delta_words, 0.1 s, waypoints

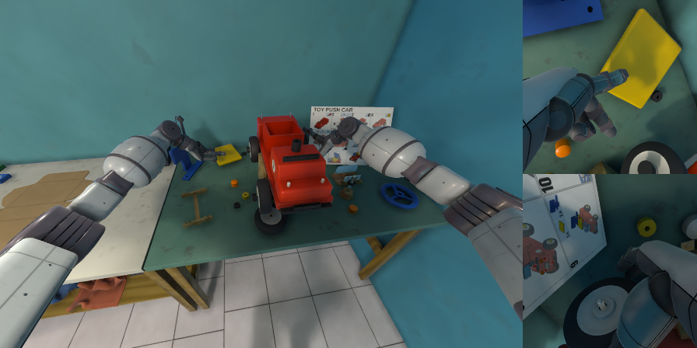R 219 487 775, -75 20 63, 4 97 -25, 119, tips 21 -27 145, 30 146 143, 6 144 146. L -195 488 718, 96 20 20, 25 -95 -21, 0, tips 81 -108 104, 24 -72 157, 8 -54 93. Base. Head -9 41. Camera 1413, 0 66 75, 100 0 0

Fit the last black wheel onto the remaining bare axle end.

R right 10 up 20 near 30 cw 1t500501500i500496503m500498502 L right 1 near 1 tipaway 1t455555493i499502499m500499500 B501500500 E499500
